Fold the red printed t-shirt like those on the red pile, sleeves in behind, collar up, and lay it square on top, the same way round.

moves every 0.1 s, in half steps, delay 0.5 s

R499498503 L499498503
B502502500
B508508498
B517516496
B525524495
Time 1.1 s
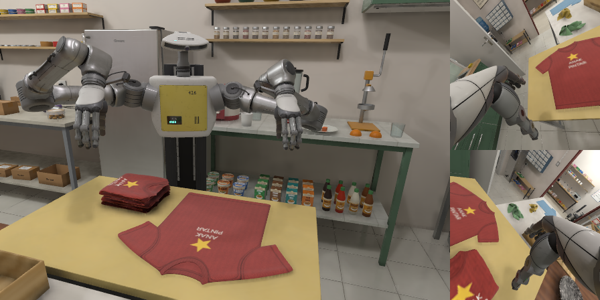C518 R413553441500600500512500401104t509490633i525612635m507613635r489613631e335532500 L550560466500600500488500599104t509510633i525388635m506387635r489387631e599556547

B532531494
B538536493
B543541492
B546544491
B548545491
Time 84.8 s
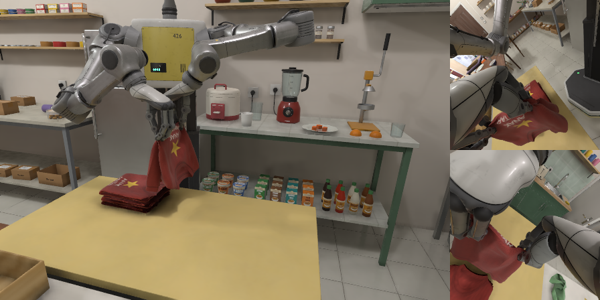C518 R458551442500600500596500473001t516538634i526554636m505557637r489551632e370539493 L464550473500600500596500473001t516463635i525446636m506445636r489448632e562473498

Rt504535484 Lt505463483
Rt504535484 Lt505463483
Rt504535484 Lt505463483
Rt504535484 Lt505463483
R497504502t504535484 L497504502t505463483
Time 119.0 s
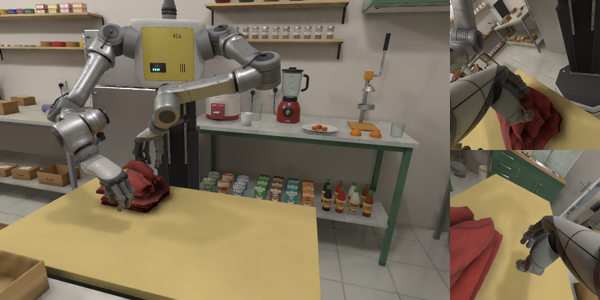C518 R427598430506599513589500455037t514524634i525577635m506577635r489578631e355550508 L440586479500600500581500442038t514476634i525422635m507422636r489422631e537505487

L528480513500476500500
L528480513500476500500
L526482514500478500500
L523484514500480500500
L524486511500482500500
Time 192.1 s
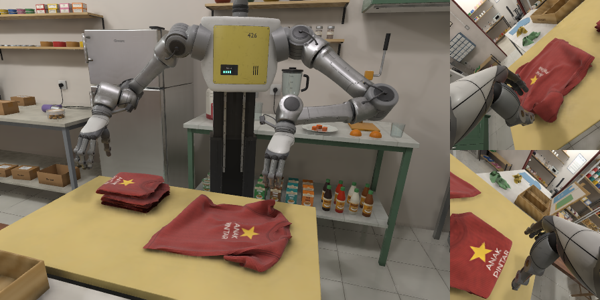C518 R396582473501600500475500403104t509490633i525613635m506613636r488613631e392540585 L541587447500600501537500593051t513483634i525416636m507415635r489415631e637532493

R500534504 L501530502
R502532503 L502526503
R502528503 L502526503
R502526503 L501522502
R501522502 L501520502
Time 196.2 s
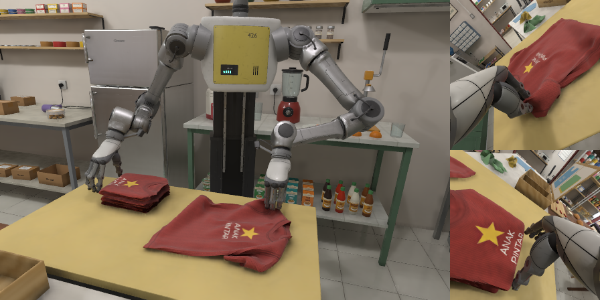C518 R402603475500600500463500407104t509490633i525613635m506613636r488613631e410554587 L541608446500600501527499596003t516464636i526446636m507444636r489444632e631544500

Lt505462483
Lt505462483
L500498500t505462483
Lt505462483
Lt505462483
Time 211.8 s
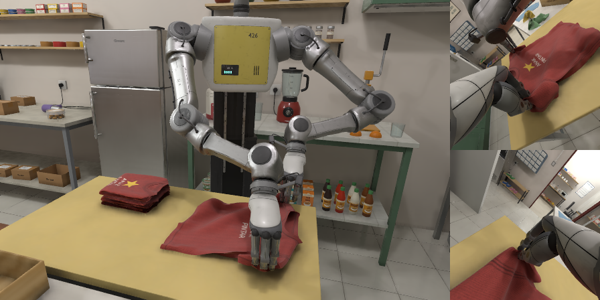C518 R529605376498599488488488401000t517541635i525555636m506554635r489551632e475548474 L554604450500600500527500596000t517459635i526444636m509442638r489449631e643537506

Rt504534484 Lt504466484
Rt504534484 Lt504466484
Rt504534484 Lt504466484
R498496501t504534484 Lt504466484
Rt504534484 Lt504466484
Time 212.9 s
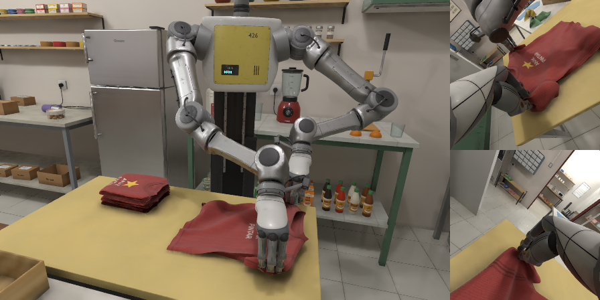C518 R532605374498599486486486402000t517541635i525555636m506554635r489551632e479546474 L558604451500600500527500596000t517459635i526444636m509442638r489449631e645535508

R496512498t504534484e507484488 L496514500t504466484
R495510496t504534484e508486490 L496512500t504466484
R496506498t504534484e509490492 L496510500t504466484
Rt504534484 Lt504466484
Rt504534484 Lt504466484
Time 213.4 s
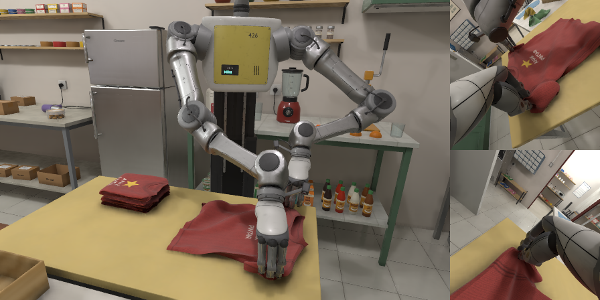C518 R532609373498599486486486402000t517541635i525555636m506554635r489551632e481546473 L558608450500600500527500596000t517459635i526444636m509442638r489449631e644537509

Rt504534484 Lt504466484
Rt504534484 Lt504466484
Rt504534484r500501500 Lt504466484
Rt502522491i498491496m501499498r500508501 Lt502479491i497511495m497505495r500492501
Rt499498498i500511501m501512500r500522502 Lt498505499i499490500m498488499r500479502
Rt497481499i500520500m501524500r500530501 Lt496523500i500478500m499473500r500467502
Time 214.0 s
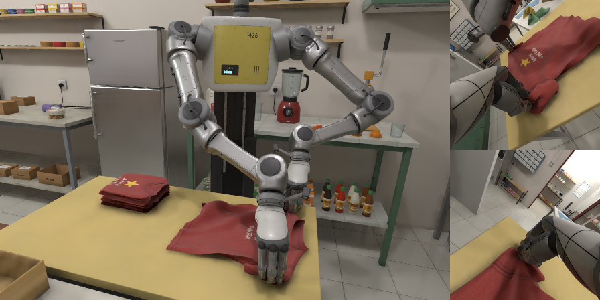C518 R532611372498599486486486402000t517541635i525555636m506554635r489551632e481544472 L557611449500600500527500596000t517459635i526444636m509442638r489449631e643538509

Rt496477500i500524500m500522501r500521499 Lt496527500i500476499m499478499r500477500
Rt496478500i500517499m500515500r500510498 Li498481498m499486498r500490498
Ri500510500m500507500r500503498 Lt499507499i499490499m499495498r500496498
Rt499492500i500503500 Li499496500
Rt499495500 Lt500499500i500499500
hold
Rt500498500
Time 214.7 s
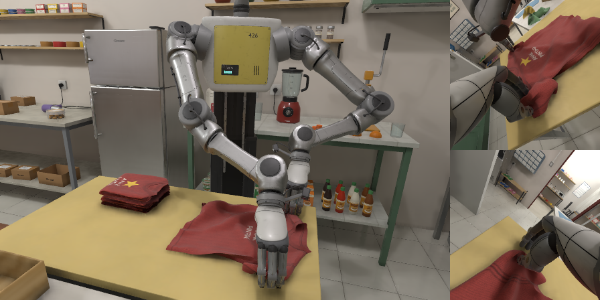C518 R532611372498599486486486402030t515528634i525572636m507575636r489579633e481544471 L557611449500600500527500596038t514476635i526424637m507420637r489419634e643539509

hold
Rt500499501
Rt500500501 L498496501
R497498502
R497496502t500501501
R497494502500500500500t500501500 L498496501
R495486503 L498494501
R495474503502500499500t500502500 L498492501
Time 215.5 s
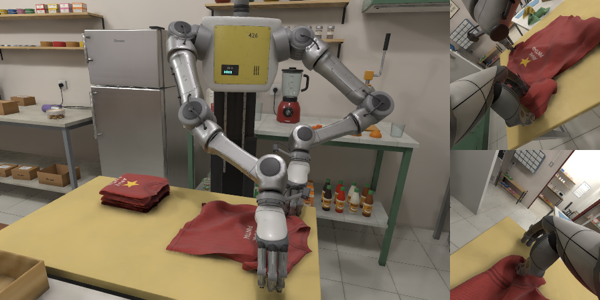C518 R532611372498599486486486402048t513517633i525581636m507582636r489582631e481543471 L557611449500600500527500596052t513483634i525415635m506415635r489415632e643539509

R494462506504500500500 L497486502
R494456506t500501500 L497480502
R493458507503500501500 L498478501
R491462508504498500500 L498474501
R485466517504496500500 L498472501e506482487
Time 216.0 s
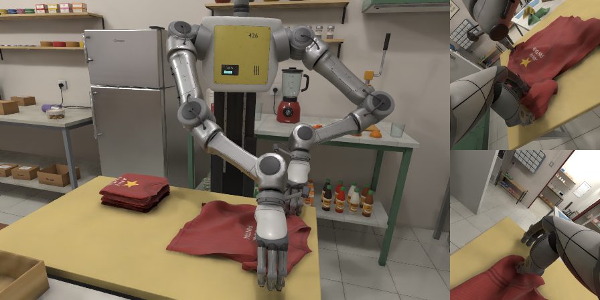C518 R531609372498599486486486402047t513518634i525581636m507582636r489582631e480544471 L557610449500600501527499596052t513483634i525415635m506415635r489415632e643538509

R475468531504496500500 L498472501e506482487
R466468548506494498500 L497474499e504486488
R457468563507494500500 L497476499e503488491
R451472575507494500500e426528526 L498474497e504486488
R447474580507494500500 L501472494e504484488
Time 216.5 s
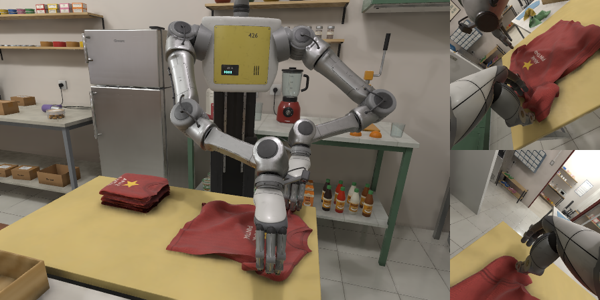C518 R530600373499599490487490401046t513520634i525581636m507582636r489582631e475544470 L557605449500600500527500596052t513483634i525415635m506415635r489415632e644536508

R444478583507492500500 L503472491e506482487
R444480586507494500500 L502474489e505482485
R446488587507494500500 L501474487e503482486
R450494582507494500500 L501474487e503482486
R453498578506494501500 L503478486e504484488
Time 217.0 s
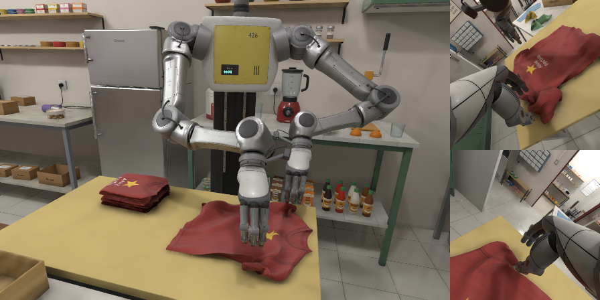C518 R521591387500600494492494401046t513519634i525581636m507582636r489582631e458551475 L557599449500600500527500596052t513483634i525415635m506415635r489415632e646532505

R453500575503494501500 L503484486e502486489
R455500574503496501500 L503488486
R456502576503496501500 L504494488
R454506577503496501500 L504496488
R455506579503496501500 L501498487
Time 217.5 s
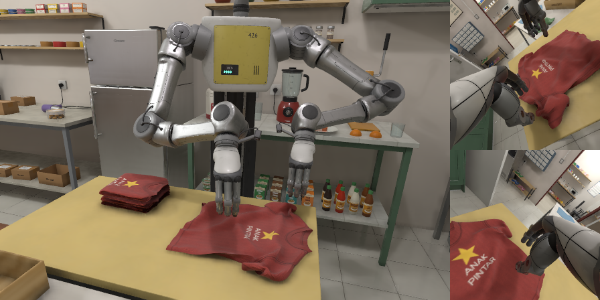C518 R507587409500600498498498400046t513519634i525581636m507582636r489582631e439559488 L558592445500600500527500596052t513483634i525415635m506415635r489415632e647528502

R455508579501496502500 L501498487
R454512580500494500500e441498564 L501498487
R454514580e439492568 L501498487
R458514575503496501500 L501498487
R474510548 L502498492
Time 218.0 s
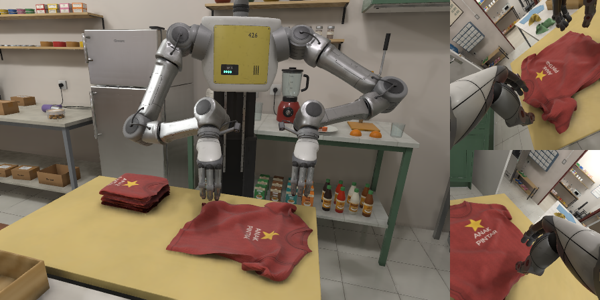C518 R495587429500600499502499400046t513519634i525581636m507582636r489582631e424563504 L559589441500600501527499596052t513483634i525415635m506415635r489415632e647525500

R490504518
hold
hold
hold
hold
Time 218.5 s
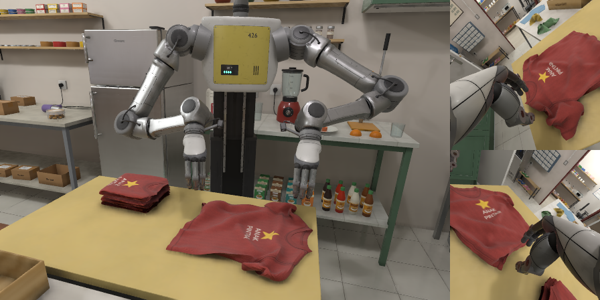C518 R483590450500600499507499400046t513519634i525581636m507582636r489582631e410562523 L560589437500600501527499596052t513483634i525415635m506415635r489415632e647524498

L498498504
L498498504
hold
hold
R502504503500506500500t500502500i500497500m500498500r500499500 L496506498
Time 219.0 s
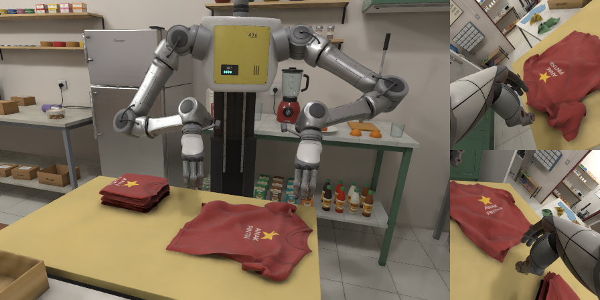C518 R482591452500600500507500400046t513519634i525581636m507582636r489582631e408562525 L560589437500600501527499596052t513483634i525415635m506415635r489415632e647524498

R506510506500514500500i500498500r500495500 L495514492
R509514506500520500500t501509498i500495499m500497499 L492520488
R510518505500522500500t500502500i500498500m500498500r500500501 L491522487
R510520505498526501500t500502500m500499500r500499500 L491524487
R509522506498528501500t500511498i499493499m500496499r500499500 L493526485
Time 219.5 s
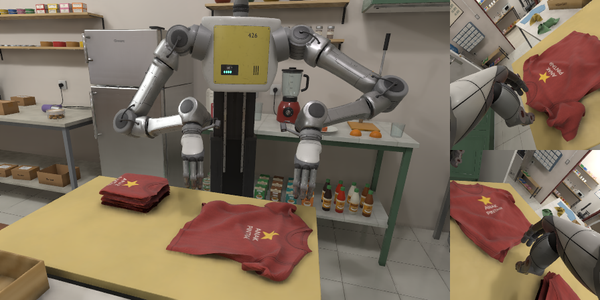C518 R482591452500600500506500400046t513519634i525581636m507582636r489582631e408562525 L560590437500600500527499596052t513483634i525415635m506415635r489415632e647524498

R509522506500528500500t500501500i500499500m500499500 L492526488e486512493
R509524506500530500500t500505499i500497499m500498499 L494528490e487512494
R506526506500532500500t499494501i501503500m500500501 L496528493e487516499
R505528504500530500500 L498528497e489516502
R502526503498524501500 L499526498
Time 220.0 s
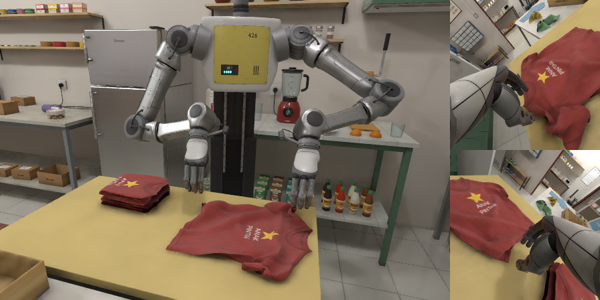C518 R485596453500600500486500401037t514524634i525577636m507579635r489578631e417567528 L558596433500600501527499596052t513483634i525415635m506415635r489415632e643528497

R502526503498516501500 L497524499
R499526503500510500500 L498524501
R499524503500508500500 L498522501
R499524503500508500500e504500500 L498520501
R499522503500506500500e502500499 L498518501
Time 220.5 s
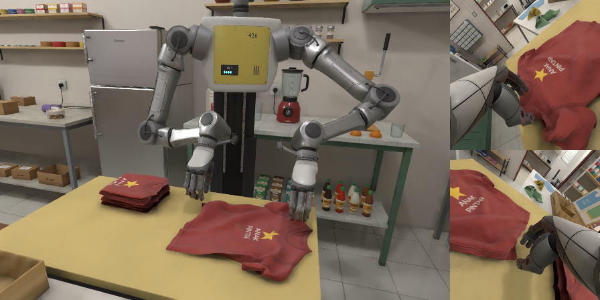C518 R487603454501600500459500409034t514526634i525576635m507577635r489577631e430573532 L557604430500600501527499596052t513483634i525415635m506415635r489415632e640532496

R498518501500504500500 L499516503
R498514501500504500500 L499512503
R498508501
hold
R499500503
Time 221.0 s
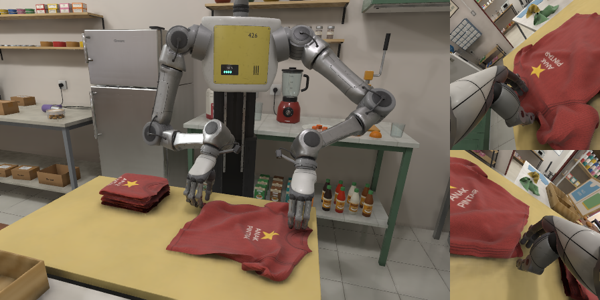C518 R487610454500600500450500413035t514525634i525576635m507576636r489577631e434574534 L557610430500600501527499596052t513483634i525415635m506415635r489415632e637535498

hold
Rt500502501m500498500r500499500
Rt501505501i500497501m500495500r500495500 Li501500501
Rt501505500
Rt501507500i500496501m500495500r500495500
Rt501507500i500494500m500495500r500495500
Rt501506500i500493500m500495500r500495500
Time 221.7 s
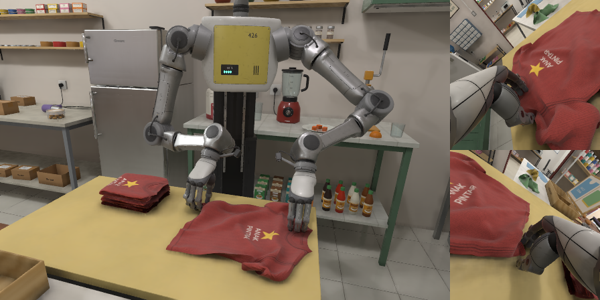C518 R487613454500600500449500414035t514525634i525576635m507577635r489577631e435575535 L557612430500600500527500596052t513483634i524415635m506415635r489415632e637537498

Rt501506500i500492500m500495500r500495500
Rt501507500i500493500m500495500r500495500
Rt501507499i500493499m500495500r500495500 Lm501500501
Rt501508499i500492499m500494500r500495500
Rt501508499i500493500m500494500r500495500 Li500500499
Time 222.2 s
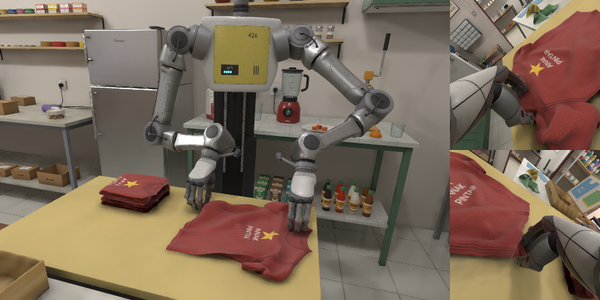C518 R487612454500600500449500414024t515531635i525573636m507570635r489571631e435575535 L557612430500600500527500596052t513483634i525416636m506415635r489415632e637537498

Rm500494500r500495500
Rt501506499i499494499m500494499r500495500
Rt501506500i499493499m500494500r500495500
Rt501507500m500495500r500495500
Rt501504499i499497499m499499499r500495500 Lm499500500
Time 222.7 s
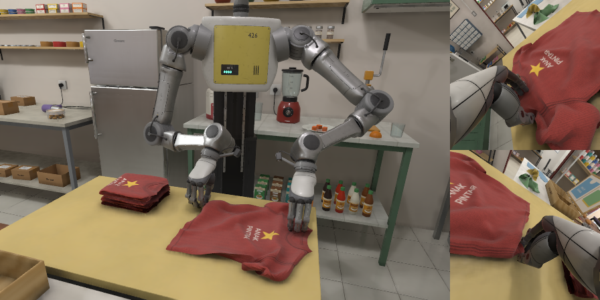C518 R487612455500600500449500414008t516537635i525561635m507562636r489563631e435575535 L557612430500600500527500596052t513483634i525416636m507415636r489415632e637537498

Rt502518494i497489496m499494497
Rt504530487i495482493m499490495
Rt505539482i494479490m499488494 Lm500499500
Rt505538482
Rt505537482 Li500500501
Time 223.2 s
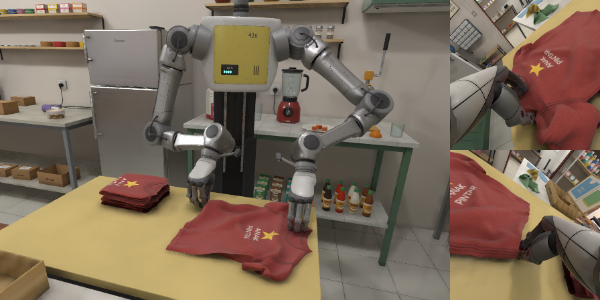C518 R487612454500600500449500414000t517541636i526556636m507555637r489555631e435575534 L557612430500600500527500596051t513483634i525416635m507416636r489415632e637537498

Rt504535483
Rt504534483
Rt504534483
Rt504534483 Lm500500501
Rt504534483
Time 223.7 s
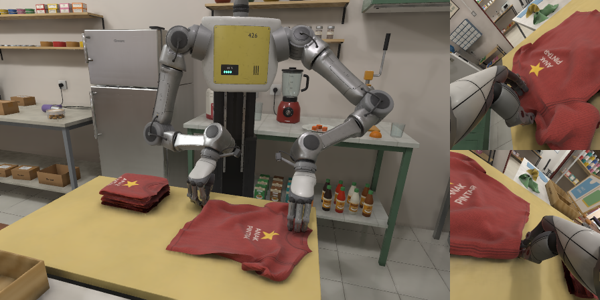C518 R487612454500600500449500414000t517544635i527555636m505547633r489552631e435575535 L556612430500600500527500596052t513483634i525416635m506415635r489415632e637537498

Rt504534483
Rt504534483 Li500499500
R498496504t504534483
R497492507t504534483
R495490508t504534483
R495488510t504534483
R494490513t504534483m501496498 Lm500499500
R495492515t504534483
R494496516t504534483
R492500517t504534483m499495497 Lm501499500
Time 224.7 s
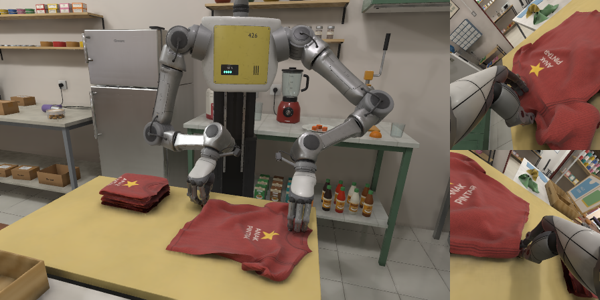C518 R487612455500600500449500414000t518545635i527555636m505547632r489551631e434575535 L556612430500600500527500596051t513483634i525416636m506416635r489415632e637537498

R492500517t504534483
R492498517t504534483
R490498518t504534484 Li500499499
R490500518t504533484
R492500517t504533484 Lm500499501
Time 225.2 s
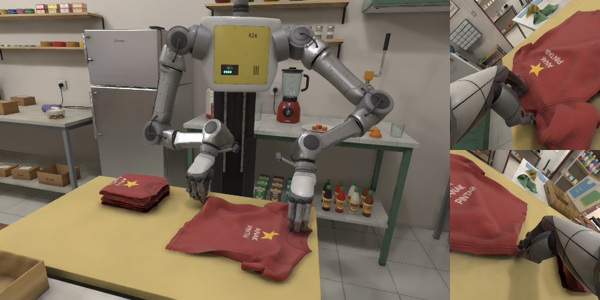C518 R485610458500600500449500414000t518545635i528555636m507547633r489551631e433574538 L556612430500600500527500596052t513483634i525416636m506415635r489415632e637537498

R491500515t504533483e488496508 Li500499500
R491500515t504533483e487496506 Lm499499501
R491500513t504533483 Li500499501
Rt504533483 Li500500501
Rt504533483
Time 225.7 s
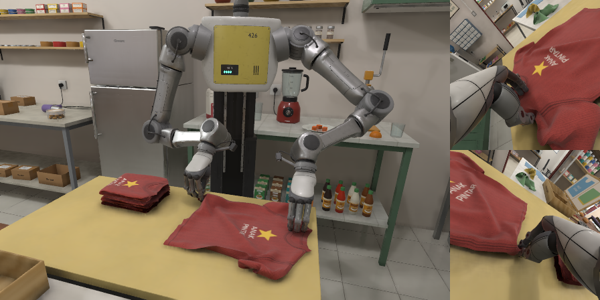C518 R483610463500600500449500414000t518546635i528556636m506546633r489551631e431574542 L557612430500600500527500596052t513483634i525415635m507415635r489415632e637537498

Rt504533483
Rt504533483 Lt500500501
Rt504532484i492478490m500496498 Lm500500501r500501500
R500502504t501518491i495490496m500506501r500508501 Lt500495500i500503500m500501500r500505500
R502506506t498493499i499509500m501520503r500521502 Lt501490498i500506499m500503499r500506500
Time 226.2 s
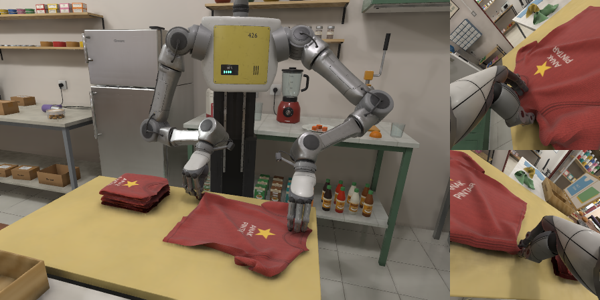C518 R481610466500600500449500414000t518546635i528556636m506546633r489551631e428573545 L556612430500600500527500596052t513483634i525415635m506415635r489415632e637537498

R500506504t496474500i499521499m502532503r500531500 Lt501491498r500505500
R500504504t495471501i500525498m501529503r500525500 Lt500495499m500503500r500504500
Rt496475500i499520499m499515500r500513498 Lt499500500
Rt498489499m499510499r500505499 Lt499502501i500500501r500502500
R498492504500498500500t499496500m499506500 L499498503r500502500
R497484502500496500500 L499492503i500501500m500501500
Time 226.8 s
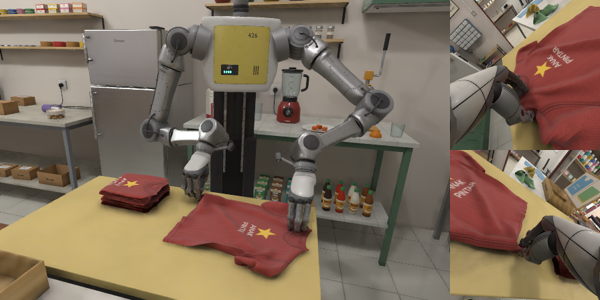C518 R482611466500600500449500414000t518545633i526561637m507557634r489565633e428573545 L556612430500600500527500596043t514477634i525418635m506417635r489420632e637537498

R496476500500496500500t500501500 L499484503i500501500m500502500r500502500
R496470500500496500500 L498478501
R494470502500496500500 L497476502t500503500i500498500m500499500r500494500
R496474500500494500500 L497478502t499506500i500496500m500496500r500491500
R498480497500490500500 L497482502t499505500i500496500
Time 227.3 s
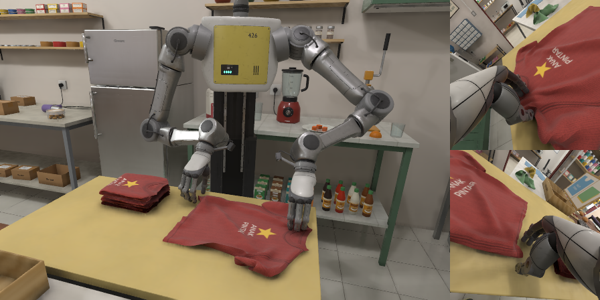C518 R481610467500600500450500414052t513516634i525584635m507584635r489585631e428573545 L556612430500600500527500596041t514476634i525420636m506419635r489424632e637537498

R503484493500488500500e484494479 L497486502e502490492
R507486486500488500500 L495488503e502490492
R509488480500486500500 L495488503
R512490474500486500500 L495488503
R513490468500486500500 L493490504
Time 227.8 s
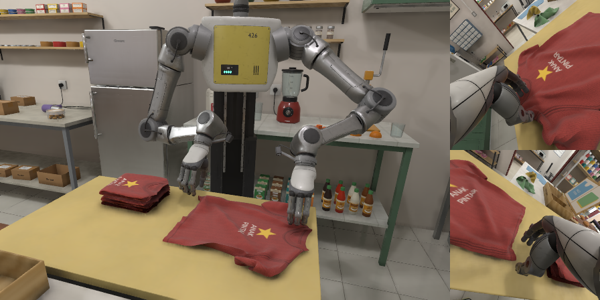C518 R481603466500600500454500411051t513517634i525584635m506585635r489585631e427573544 L556607430500600500527500596046t514480634i525418635m506418635r489418632e638535497

R517492463499486498500 L493492504
R518496465499488498500 L493494504
R512496478499492498500 L495494503
hold
R499498503498500501500
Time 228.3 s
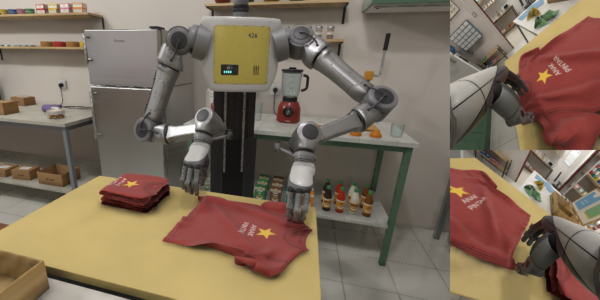C518 R483600461500600501465500406051t513517634i525584635m506585635r489585631e424571538 L555604431500600500527499596049t513482634i525417635m506417635r489416632e638533496

hold
hold
hold
hold
L498500501
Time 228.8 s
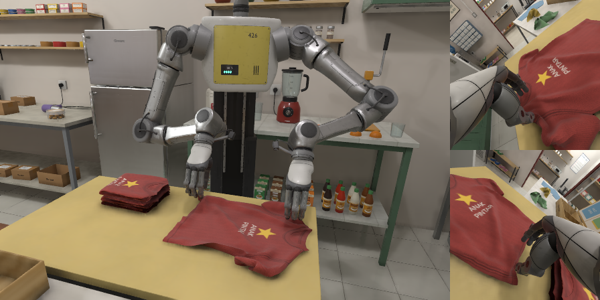C518 R486599454500600500473500404051t513517634i525584635m506585635r489585631e425571531 L554603431500600501527499596049t513482634i525417635m506417635r489416632e638533495

L500500500
hold
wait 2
R497506499t500498500i500502500m500502500r500502500 L499504503t500502500i500498500m500498500r500498500
R498516497 L499510503
R497522495e494498494 L499514503i500498500r500498500
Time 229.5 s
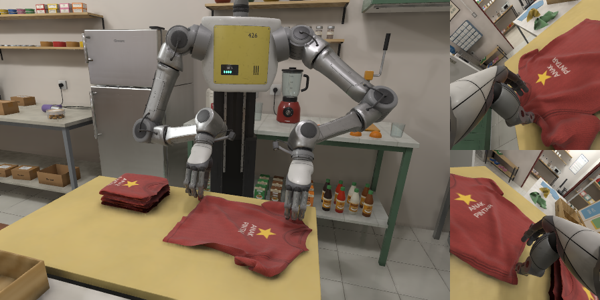C518 R486600455500600500472500404051t513517634i525584635m506585635r489585631e425571531 L554603431500600501527499596049t513482634i525417635m506417635r489416632e638533495

R496524493t500499500e491496494 L498516501t500501500
R497526492 L498520501
R497528492 L499520503
R497526492 L500520504
R496524493 L499518503
R497522495 L499516503
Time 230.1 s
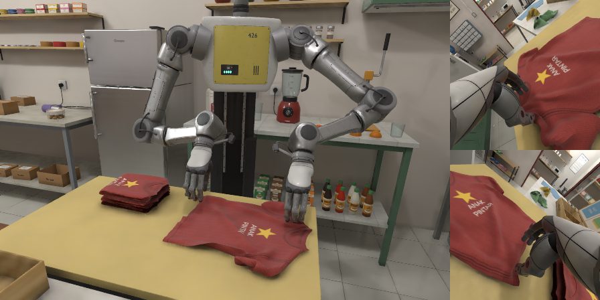C518 R486603454500600500472500404054t513516634i525586635m506586635r489587631e424571531 L554605431500600500527499596052t513483634i525415635m506415635r489414632e637534496

R498518497 L499512503
R499508498
L499504503
hold
Ri499501500m500502500 Lm500499501
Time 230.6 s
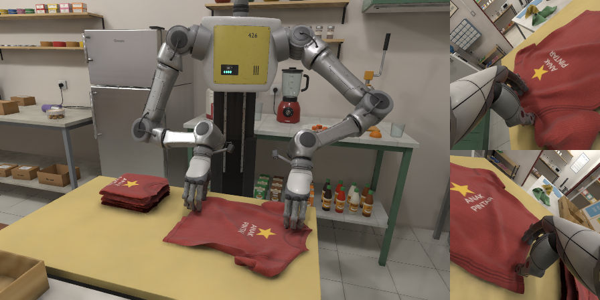C518 R485610451500600500472500404055t513515634i525586635m506586635r489587631e424571531 L554611431500600501527499596053t513484634i525415635m506415635r489414632e636537497

Rt500502500i499498500m500499500r500498500 Lt500498500i500502500m500501500r500502500
Rt501505500i500495500m500496500r500495500 Lt501495500i500505500m500504500r500505500
Rm500496501 Lm500505500
Rt501505500i500495500m500496501r500495500 Li500505500r500505500
Rt501504500i500495500m500496500r500495500 Lt501496500i500505500m500504500r500506500
Rt501504500i500495500m500495500r500495500 Lt501496500i500505500m500504500r500506500
Rt501504500i500495500m500495500r500495500 Lt501496500i500505500m500504500r500506500
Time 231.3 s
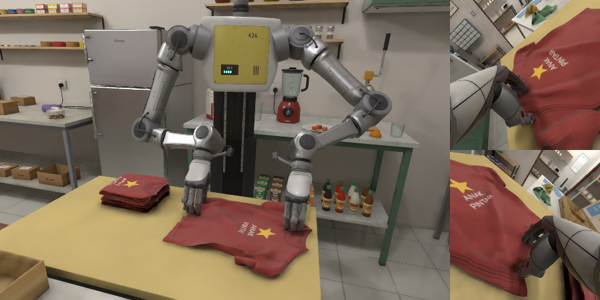C518 R485612450500600499472499404054t513515634i525586635m506585635r489587631e424571531 L554612431500600500527500596053t513484634i525415635m506415635r489414632e635538498

Ri500495500r500495500 Lt501496500i500505500m500504500r500506500
Rt501504500i500495500m500496500r500495500 Lt501495500i500505500m500504500r500506500
Ri500495500m500496500r500495500 Li500505500m500504500r500506500
Rt501504500i500495500m500496500r500495500 Lt501495500i500505500m500504500r500506500
Ri500495500m500496501r500495500 Lt501495500i500505500m500504500r500506500
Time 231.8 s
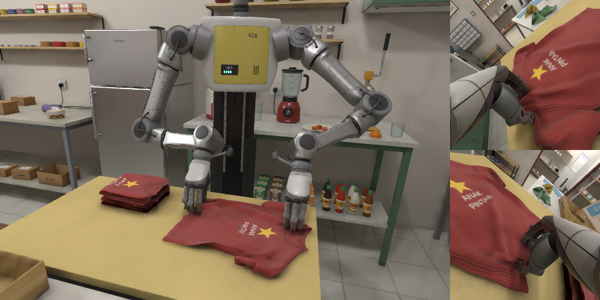C518 R485612450500600499472499404042t514521634i525579635m506579635r489578631e424571531 L554612431500600500527500596043t514480634i525421635m506421635r489423632e635538498

Rt501504501i500494500m500496501r500495500 Lt501495500i500505500m500504500r500506500
Rt501504501i500494500m500496501r500495500 Lt501494500i500505500m500504501r500506500
R499504503t501505500i500494500m500495500r500495500 Lt501494500i500506500m500504501r500506499
Rt501507500i500494500m500495500r500495500 Lt501494500i500506500m500504500r500506499
Rt501507500i500493500m500495500r500495500 Lt501494500i500506500m500505500r500506500
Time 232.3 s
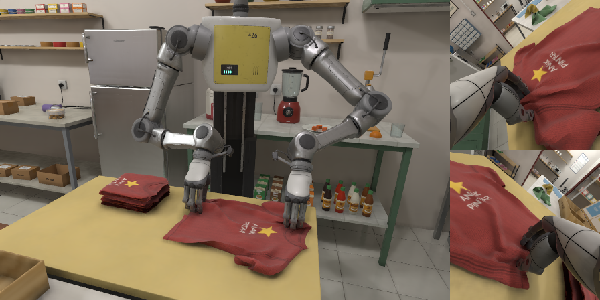C518 R485612450500600499472499404031t514525634i525573636m506573635r489571631e424571531 L554612431500600500527500596033t514477634i525428635m506427635r489432632e635538498

Rt501506499i500493499m500495500r500495500 Lt501494500i500506500m500505500
Rt501507499i500493499m500495500r500495500 Lt501493500i500507500m500505500r500505500
Rt501506499i500493499m500495500r500495500 Lt501493500i500507500m500505500
Rt501505500m500496500r500495500 Lt501492500i500507499m500505500
Rt501504500i499495499m500496500r500495500 Lt501494499i500507498m500505500
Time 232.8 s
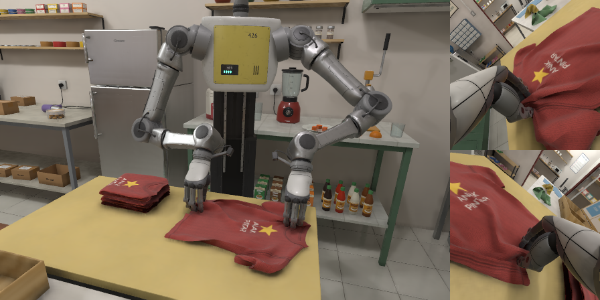C518 R485612450500600499472499404018t515531635i525565636m506565635r489563631e424571531 L554612431500600500527500596020t515471634i525435636m506434635r489442631e635538498

Rt501505500i499495499m500495500r500496500 Lt501497499m500506499
Rt500502500 Li499504499m500506500
Rm500495500 Lt501493499i499501500m500501499
Rt501511497i498495498m500498498 Lt502481495i497507497m500503497
Rt503524492i497489496m500494497 Lt504469489i496514494m500506495
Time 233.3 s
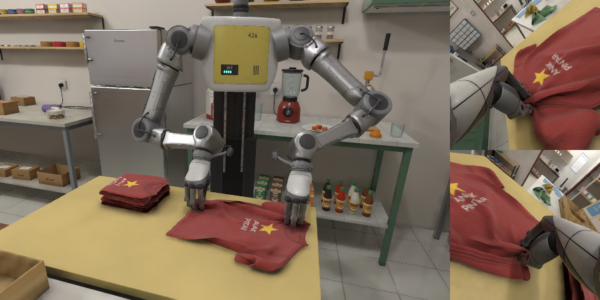C518 R485612450500600499472499404003t516537634i526556636m506558635r489555632e424571531 L554612431500600501527499596007t516466635i525444636m506441636r489448632e635538498

Rt504535485i495483492m499491495 Lt505462483i495518491m499510494
Rt505536484i495480491m499490495 Lt505462484m499510495
Rt505537483m499489494 Lt505462484
Rt505537484 Lt505463484
Rt505536484 Lt505464484
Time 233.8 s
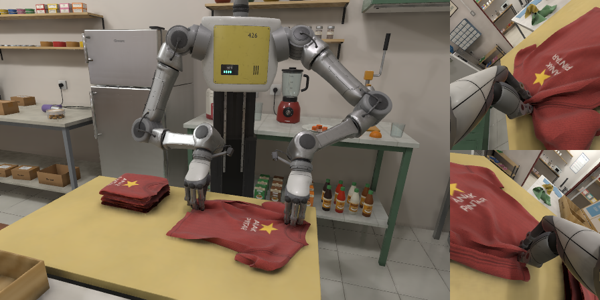C518 R484612450500600499472499404001t516537635i525554636m506555636r489551632e424571531 L554612431500600501527499596004t516465635i525447635m506444636r489448631e635538498

Rt505536484m500490495 Lt505464484i494520491
Rt505536484 Lt505464484m499511495
Rt505536484 Lt505464484i494520491
Rt505536484 Lt505463484m500512495
Rt505536484 Lt505463484m500512494
Rt505536484m498489495 Lt505462483
